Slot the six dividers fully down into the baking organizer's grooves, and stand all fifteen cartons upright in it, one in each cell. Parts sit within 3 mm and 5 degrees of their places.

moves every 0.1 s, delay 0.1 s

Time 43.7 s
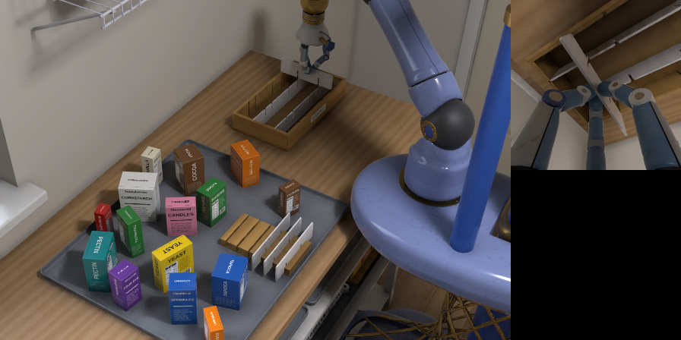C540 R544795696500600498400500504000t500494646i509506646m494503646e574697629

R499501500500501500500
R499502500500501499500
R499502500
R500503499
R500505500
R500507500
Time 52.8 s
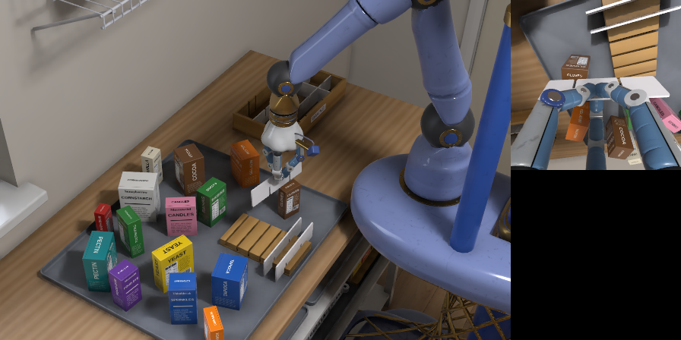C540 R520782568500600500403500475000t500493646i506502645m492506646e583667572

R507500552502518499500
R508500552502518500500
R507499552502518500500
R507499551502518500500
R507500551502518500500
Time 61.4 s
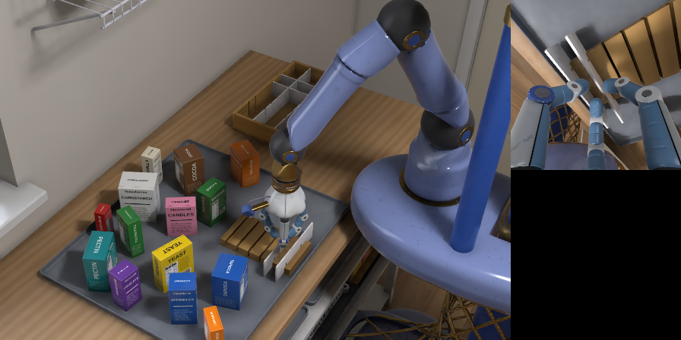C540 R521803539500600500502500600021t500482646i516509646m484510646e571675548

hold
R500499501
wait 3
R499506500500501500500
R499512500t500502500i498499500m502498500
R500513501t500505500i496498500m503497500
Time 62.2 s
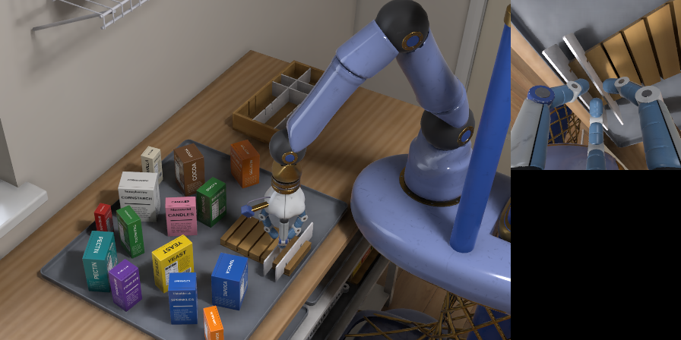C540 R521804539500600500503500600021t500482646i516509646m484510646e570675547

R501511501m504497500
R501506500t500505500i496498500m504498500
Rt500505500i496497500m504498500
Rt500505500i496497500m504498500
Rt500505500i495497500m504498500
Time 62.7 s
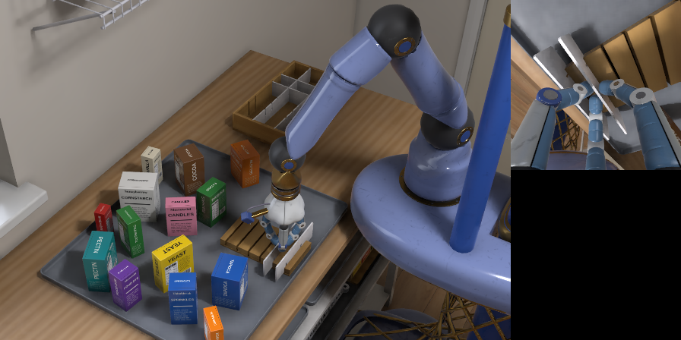C540 R521808540500600500503500600007t500489647i511506647m490506647e567678546

Rt500505500i499500500m504498500
Rt500505500m502499500
Rt500505497i492495495m506497496
Rt500509494i485491491m511493492
Rt500512492i481489488m515491489
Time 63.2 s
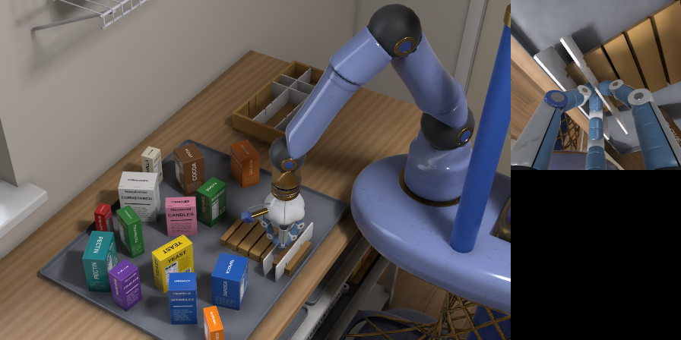C540 R521808540500600500503500600002t500493647i510506647m493504646e567678546

R500499500
R500493500i482489489
R500486500m514492491
R500482500
R500482500
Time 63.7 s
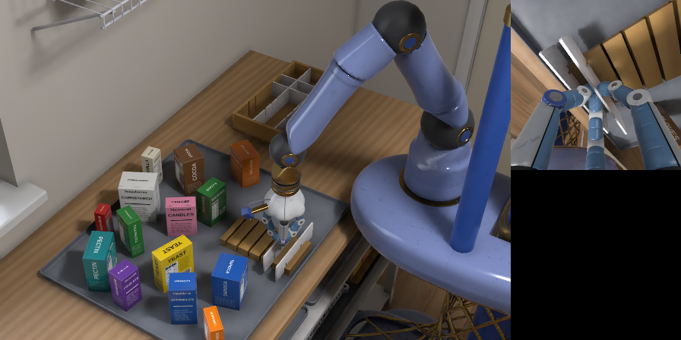C540 R521804540500600500503500600000t500494646i509506647m494503645e569676547

R500489500
R500496500
hold
hold
R500490501
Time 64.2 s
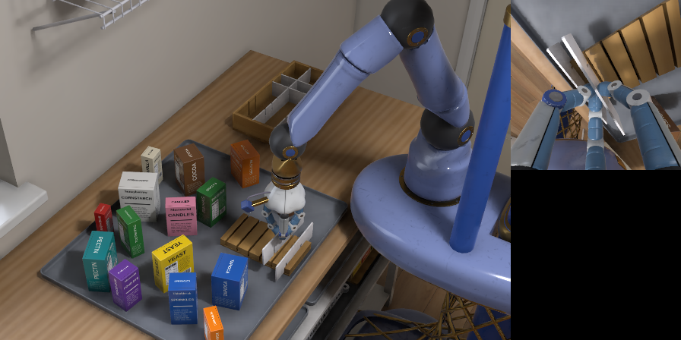C540 R521800540500600500503500600000t500494646i509506647m494503645e573674548

R500479504500499500500
R501469512500496500500
R501465522500492500500
R502472535499487500500
R502482545499484500500
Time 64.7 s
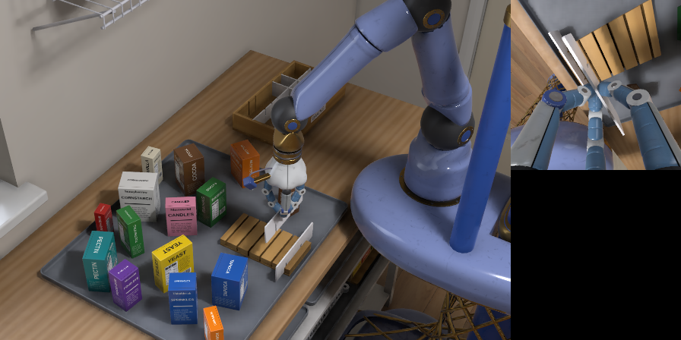C540 R521788545499600500497500600000t500494646i509506647m494503645e581669555

R502491550500483500500
R502498550500482501500
R501501550500482501500
R501501551501482501500
R502501551501482501500
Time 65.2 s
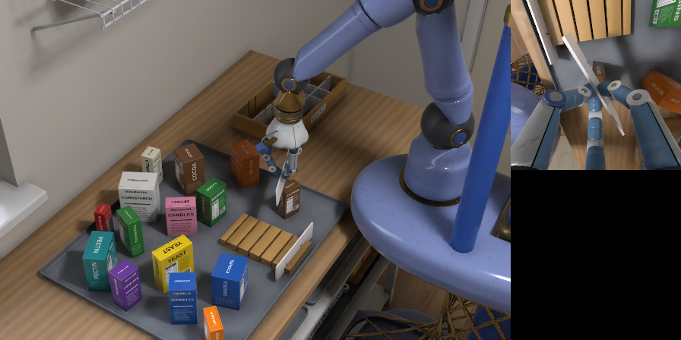C540 R522783574498600497462502592000t500494646i508506647m494503645e584666566

R502501550500482501500
R502502550500481501500
R501502551501481501500
R501501551501482501500
R501501550501482501500e485506514
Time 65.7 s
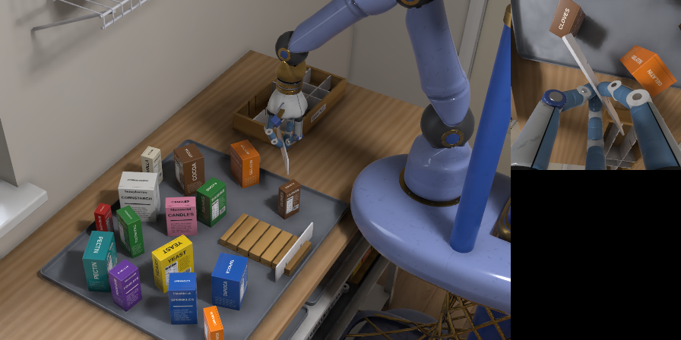C540 R523784599498600496435502576000t500494646i508506647m494503645e580668574

R502501551501482501500
R502501551501482502500
R502501551501482502500
R501501551501482502500
R501501550501481501500
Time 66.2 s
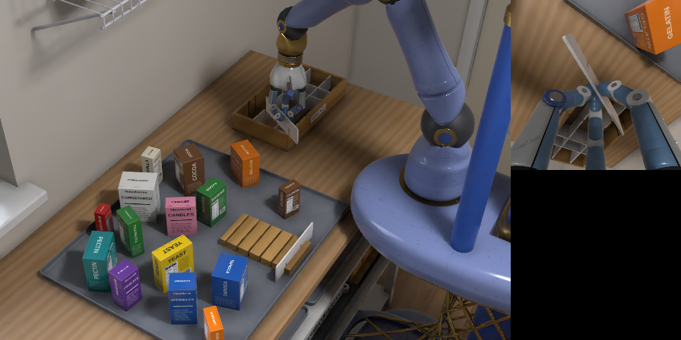C540 R524785630497600495412500547000t500494646i508506647m494503645e572672585

R502502550501481501500
R502504550501482502500
R501507550501483502500
R501511547501484502500
R501515540501486502500
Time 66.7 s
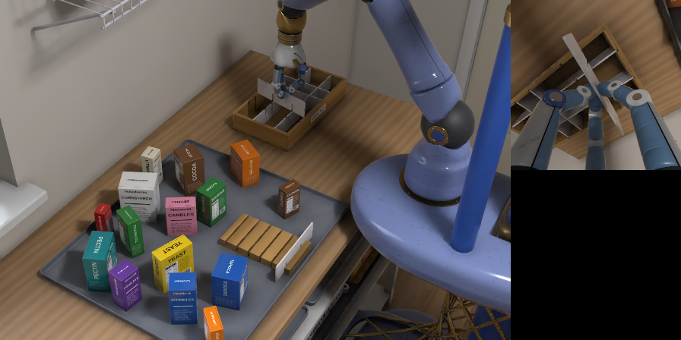C540 R525788658496600493401497514000t500494646i508506647m494503645e566681602

R501516526501490501500
R500516512
R500510503501499501500
hold
hold
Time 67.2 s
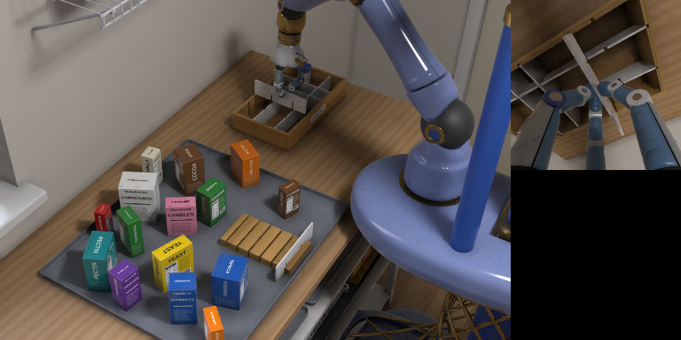C540 R525795667495600493400496502000t500494646i508506647m494503645e564689612

hold
hold
hold
R500501500500498500500
R500503500500497499500
R500507500
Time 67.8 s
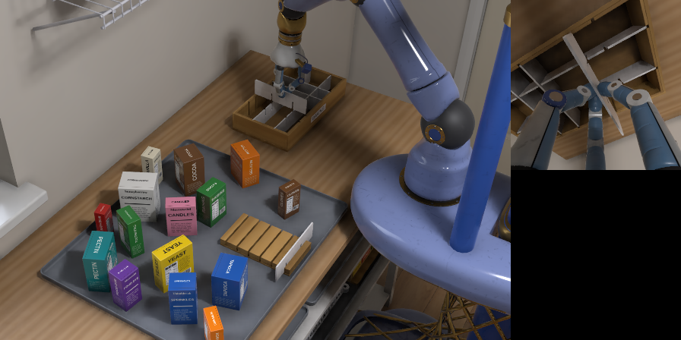C540 R525795667495600493400495502000t500494646i508506647m494503645e564688612

R500509500
R500506500
hold
hold
R500506500
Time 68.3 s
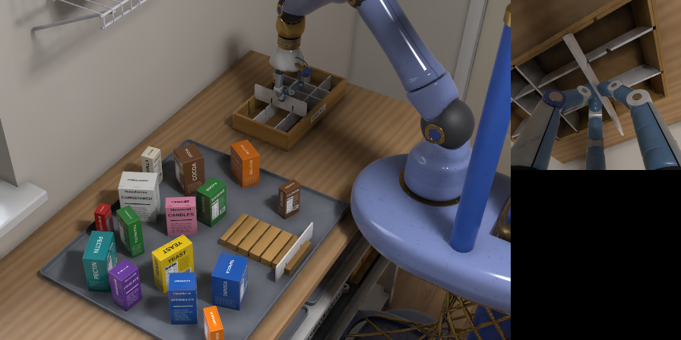C540 R525798667496600493400496499000t500494646i508506647m494503645e563690613

R500513501i483488488
R500517501e493509504
R500518500t500509495i487491492m511494493
R500516500t500503499i495497498m504498498
R501514500t500499500i500501500m500501500
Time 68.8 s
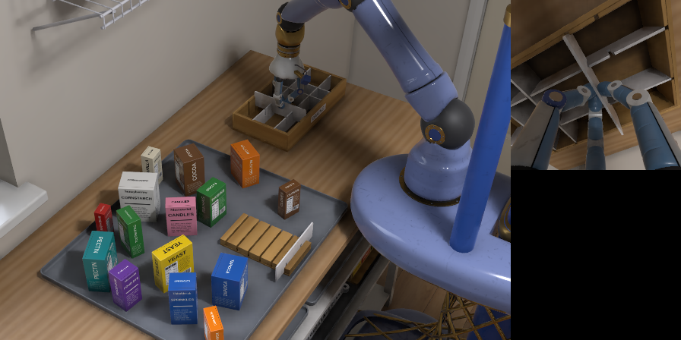C540 R525805667496600493400496499000t500493646i509505647m494503645e561693615

Ri501501500m499501500
R501502500t500498499i501501499m498501499
Rt500498499i501501499
Rt500494500i504502499m495503500
Rt500493500i506502499m495504501
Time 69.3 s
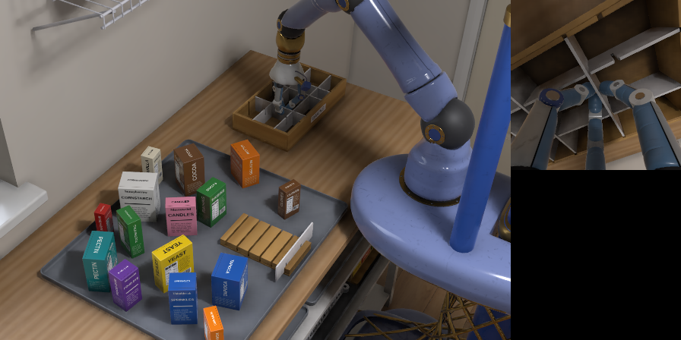C540 R525809667496600493400496499005t500491646i511508647m491504645e560695616

Rt500494501i504501500m495504502
Ri501500500
hold
Rm497502501
R500495500
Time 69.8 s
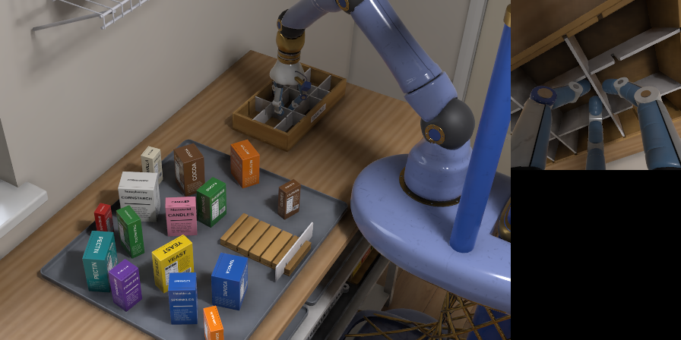C540 R525809667496600493400496499017t500483647i515509646m487507646e560695616

R500485500m497503501
R500477494500502500500t500498499i501501500m497502500
R500472484500505500500t500498500m499501500
R501473471500510499500
R501481458499515499500i501500500
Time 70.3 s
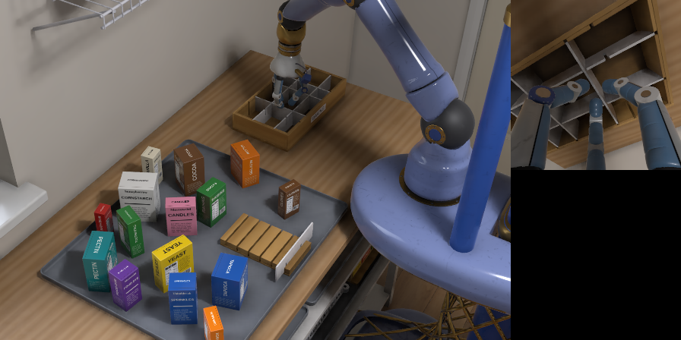C540 R525802666496600493400496502020t500482646i515509646m484509647e562689611

R501489450499517499500
R501494448499518498500
R501496447499519498500
R501498447499519498500
R501499447499518498500
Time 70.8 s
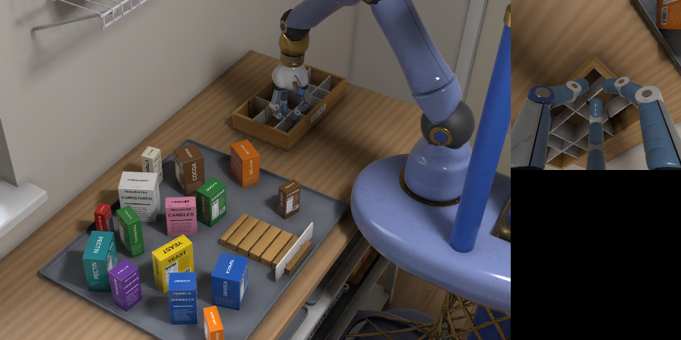C540 R526794638496600495406498534022t500481647i516509646m484510647e567677593

R501500448499518498500
R501500447499518498500e509491470
R501500448499518498500
R501499448500518499500
R501499448500518499500
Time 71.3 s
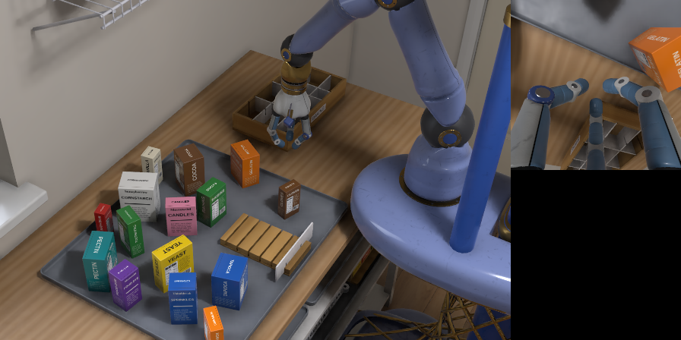C540 R526793612497600496421500561022t500481647i516509646m484510647e573671577

R501500448499519499500
R501500448499519499500
R501499448499518499500
R501499448499518498500
R501500448500519498500
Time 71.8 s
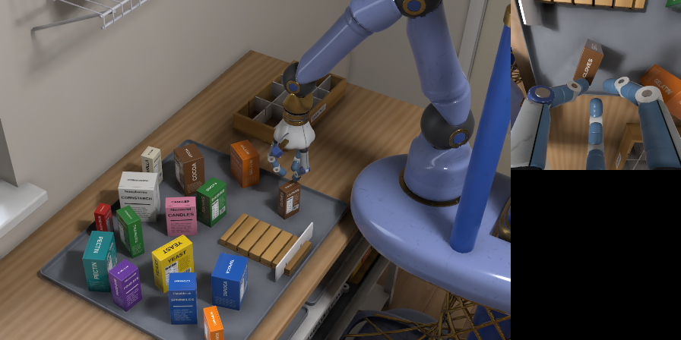C540 R527793580498600498450500587022t500481647i516509646m484510647e579668565

R501500448500519499500
R501501448500518500500
R501504448500518500500e501504474
R501508450499518499500
R500513455499516499500
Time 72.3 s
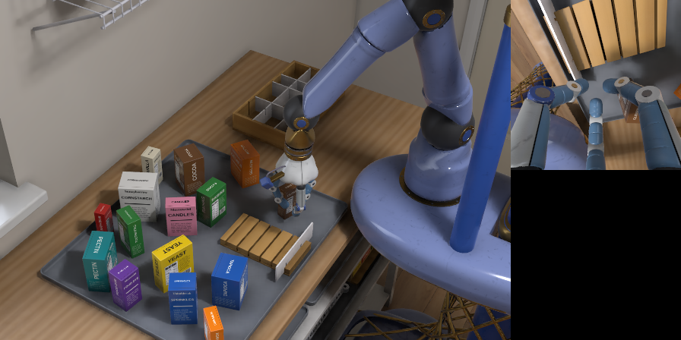C540 R527793555499600500479500598022t500481647i516509646m484510647e581669553

R500517465500513500500
R500518479500508500500
R500514491
R499506498499501501500
hold
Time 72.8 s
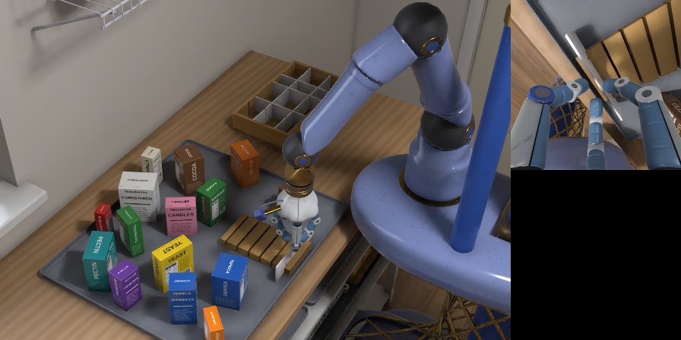C540 R528802535500600501502499600022t500481647i516509646m484510647e577674542

hold
hold
R501506501
R501512502t500503500i498499500m503498500
R500513501t500505500i496498500m505497500
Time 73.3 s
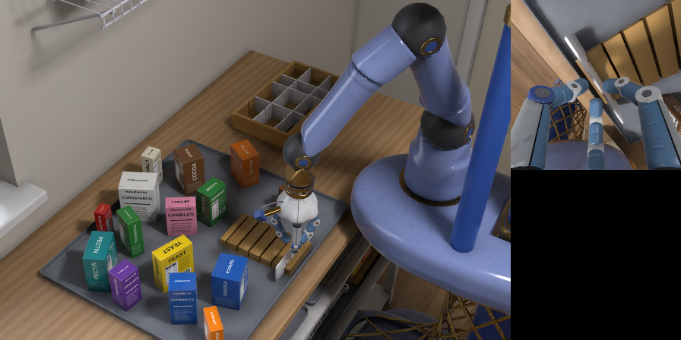C540 R528804536499600500503500600022t500481647i516509646m484510647e576675541

R501511501t500506500
R501506501t500506500i496498500m505497500
Rt500506500i496498500m505497500
R500500500t500506500i496498500m505497500
Rt500506500i496497500m505497500
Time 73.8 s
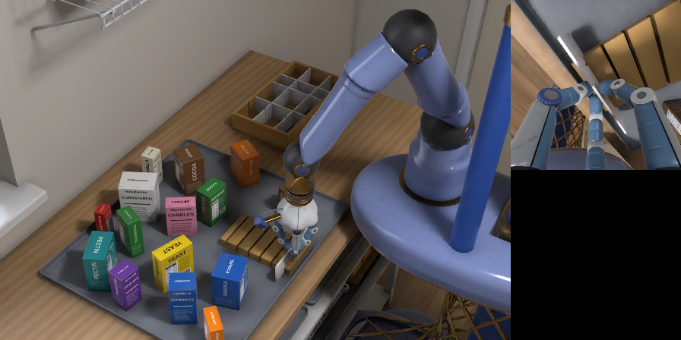C540 R528808536499600500503500600007t500489647i511507647m490506647e573677540

Rt500502499i499499499m502499499
Rt500505496i493495495m507496495
Rt500510494i487492492m513493491
Rt500513492i483490489m516491488
Rt500512493m515491490
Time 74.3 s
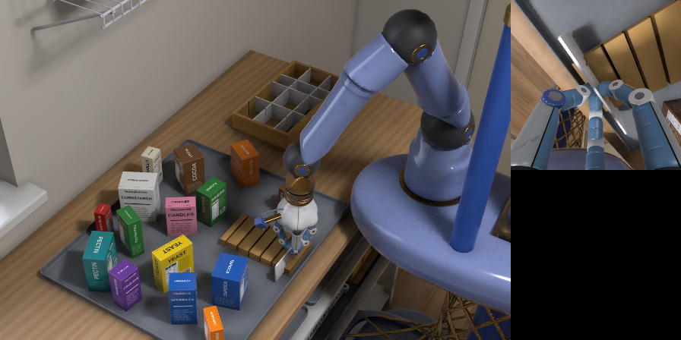C540 R528808536499600500503500600001t500493646i510506646m494503646e573677540

R500499500
R500493500
R500486500
R500482500499500500500
R500482500
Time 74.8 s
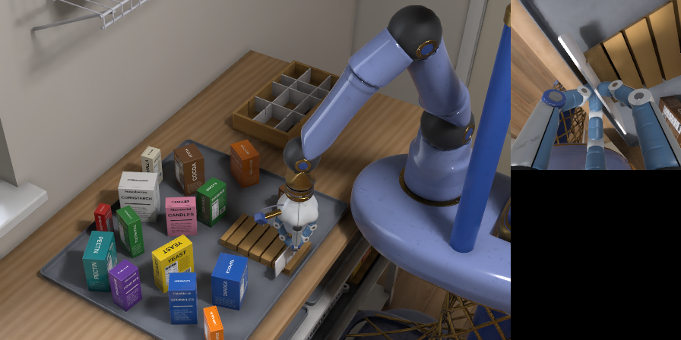C540 R528804536499600500503500600000t500494646i509506646m494503646e575675541

R500488500
hold
hold
hold
R500489502
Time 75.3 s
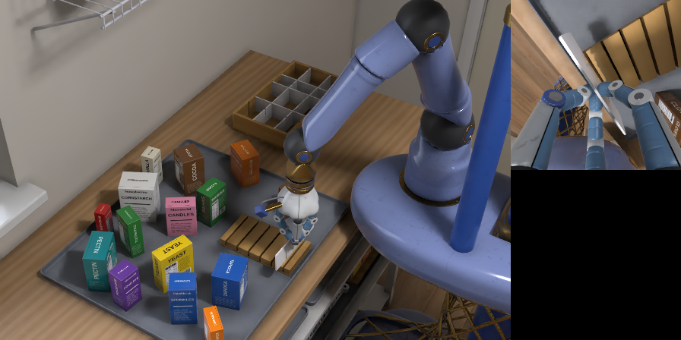C540 R528800536499600499503501600000t500494646i509506646m494503646e578673543

R500477505500498500500
R500469515500494500500
R499466528500490500500
R498474541500486500500
R498485549500482500500
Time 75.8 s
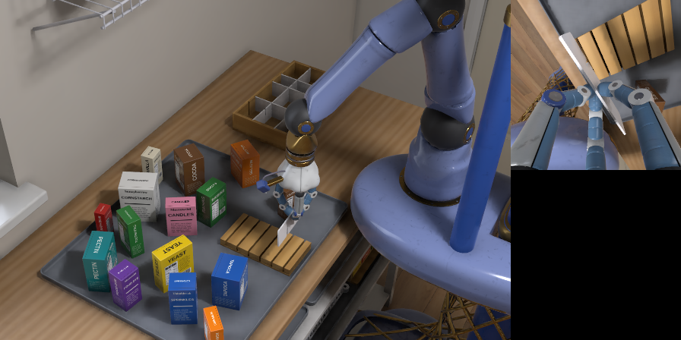C540 R527786545498600499491501600000t500494646i509506646m494503646e586668553

R497494552500481500500
R496499554501481500500
R496501554501481500500
R496501553501481501500
R497501553501481501500
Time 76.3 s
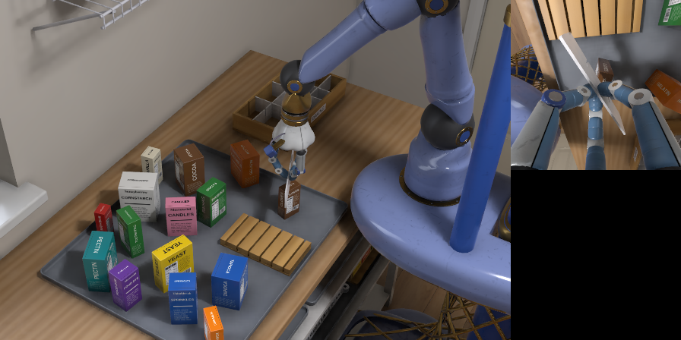C540 R525784574499600498457502590000t500494646i509506646m494503646e586666563

R497500554501480501500
R496500554501480501500
R496500553501481501500
R497501553501481501500
R497501553501481501500e479509515
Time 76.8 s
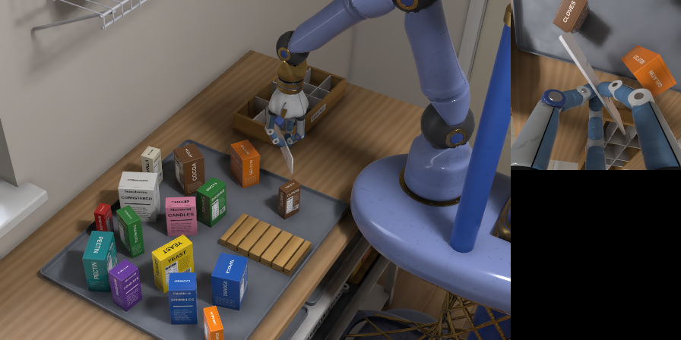C540 R524784600498600497430501571000t500494646i509506646m494503646e579668571

R496500554502481501500
R496500553502480501500
R497500553501480501500
R497501554501481501500
R497503554501481501500
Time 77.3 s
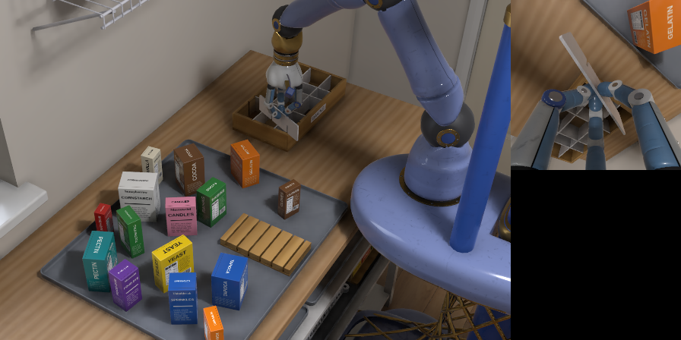C540 R522785632498600496407500538000t500494646i509506646m494503646e568674582

R496506552501481501500
R496511549501482501500
R497516544502484501500
R498519529502490501500
R499517513501495501500
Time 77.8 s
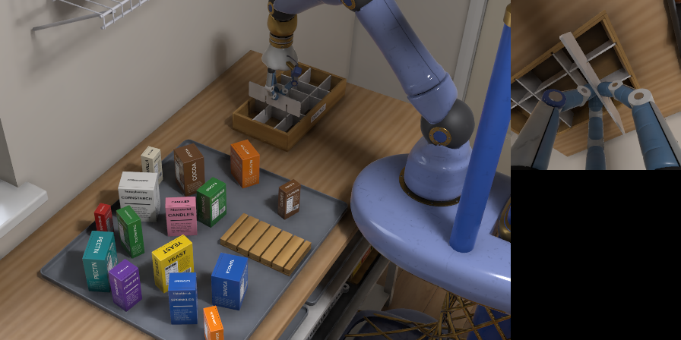C540 R520791659498600496400499506000t500494646i509506646m494503646e560685600

R499510503
hold
R500500499
hold
hold
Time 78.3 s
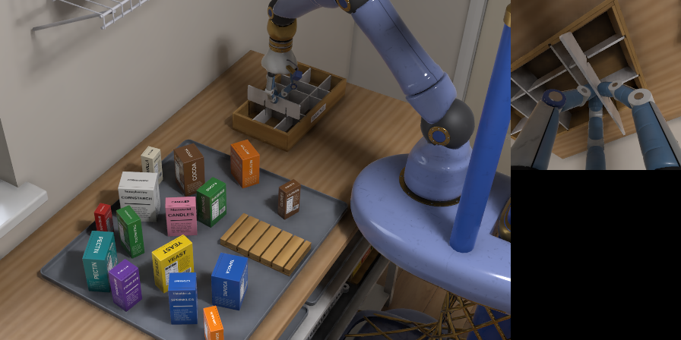C540 R520795660498600497400498503000t500494646i509506646m494503646e558688604

hold
R501501500
R501504500501499500500
R501508500
R500509500
R500506501
hold
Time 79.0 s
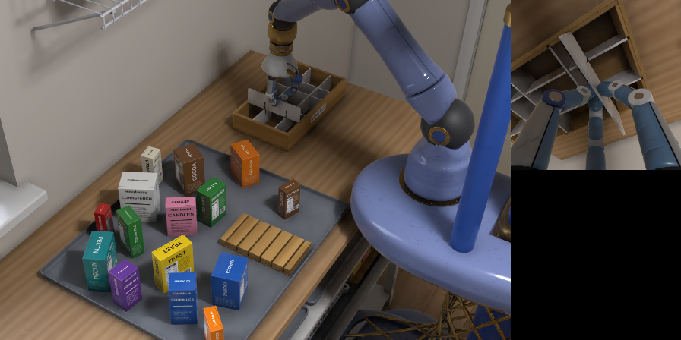C540 R520798660498600498400498503000t500494646i509506646m494503646e557689604

hold
hold
R500506500
R500513500
R500517500
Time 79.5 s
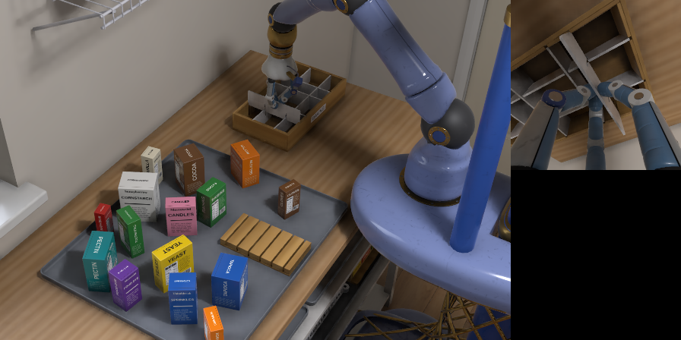C540 R520800661498600497400498503000t500494646i509506646m494503646e557689605

R500518500t500509495i488493493m511494493e492509503
R500517500t500503499i496497498m504498498
R500513500t500499500i501500500m499500500
R502507500t500499500i501501500m499501500
R502502499t500498499i501501499m499501499
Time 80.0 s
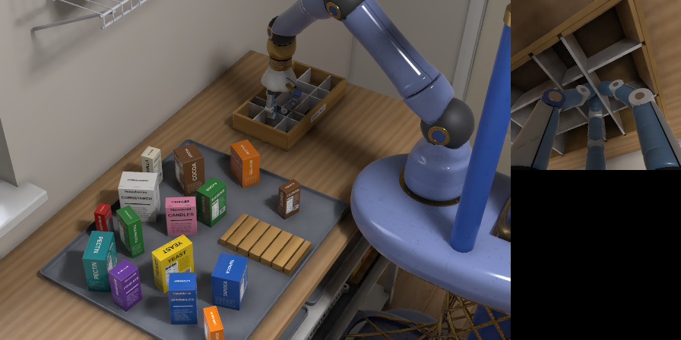C540 R520809661498600497400498503003t500492646i511507647m493504646e554694607

R501500499t500498499i501501499m498501499
Rt500494500i505502500m495503500
Rt500493501i506502501m493504501
Ri504501501m495503501
Ri500500501
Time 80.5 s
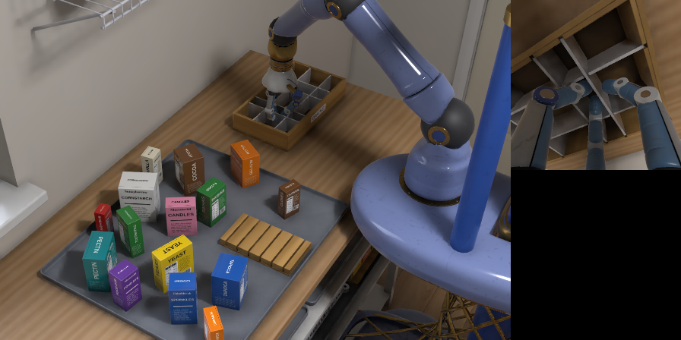C540 R521809660498600497400498503016t500485646i516509646m487507646e554694607

Rt500499500i499499500
R500498500t500499500m499501501
R500490500m498502501
R500482498t500497500i502501500m497502500
R501480491500501500500t500492500i506504500m493504500
